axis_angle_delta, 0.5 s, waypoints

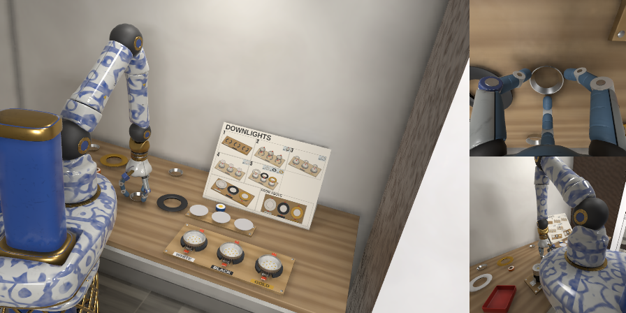R 342 -126 18, 0 0 -100, 71 70 0, 60, tips 0 -38 146, 33 19 146, -33 19 147. Base. Camera -986 -443 899, 89 -1 -45, 5 -99 13

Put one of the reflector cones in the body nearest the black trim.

position: 0.0 0.0 -0.1; rotation: -0.36 -0.88 -0.32 0.1; gripper: 3.9; thumb: 0.0 1.2 0.0; index: -1.0 -0.6 0.0; middle: 1.1 -0.6 0.0
base: 0.0 0.0 0.0
